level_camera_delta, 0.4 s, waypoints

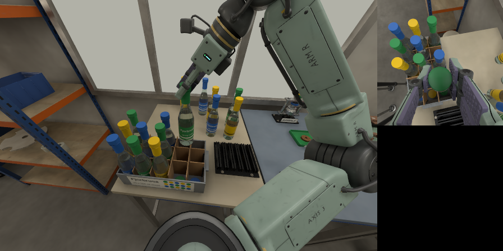R -15 164 333, -54 82 18, 31 -1 95, 30. Base. Head 6 42. Camera 508, 0 67 74, 100 0 0

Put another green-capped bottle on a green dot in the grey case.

R473515392500476500471 B500500500 E500500
